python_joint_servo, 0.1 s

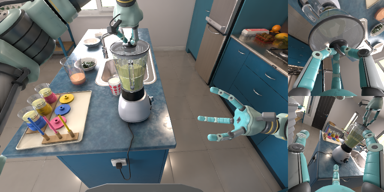R joints 3 50 6 117 153 -74 48, 393 -211 292, 21 98 1, 98 -21 0, 142, tips 0 -82 146, 71 41 147, -71 41 146. L joints 106 10 -72 64 119 -124 6, 650 48 434, 40 -2 -91, 0 100 -2, 8, tips 0 22 145, 6 -3 145, -6 -3 148. Torso joints 502. Base. Head 0 43. Camera 110 -2 643, 73 0 -69, 0 -100 0
right.servo_j([0.058, 0.865, 0.106, 2.034, 2.673, -1.297, 0.835])
right.gripper.move(0.142)
right.move_thumb(0.000, -0.082, 0.146)
right.move_index(0.071, 0.041, 0.147)
right.move_middle(-0.071, 0.041, 0.146)
left.servo_j([1.842, 0.171, -1.259, 1.120, 2.079, -2.169, 0.098])
left.gripper.move(0.008)
left.move_thumb(0.000, 0.022, 0.145)
left.move_index(0.006, -0.003, 0.145)
left.move_middle(-0.006, -0.003, 0.148)
torso.move(0.502)
base.move(0.000, 0.000, 0.000)
head.move(0.001, 0.750)

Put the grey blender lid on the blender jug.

right.servo_j([0.059, 0.864, 0.105, 2.032, 2.673, -1.297, 0.835])
right.move_thumb(0.000, -0.081, 0.147)
left.servo_j([1.844, 0.168, -1.259, 1.113, 2.080, -2.172, 0.094])
left.gripper.move(0.011)
left.move_thumb(0.000, 0.024, 0.145)
left.move_index(0.008, -0.005, 0.145)
left.move_middle(-0.009, -0.004, 0.147)
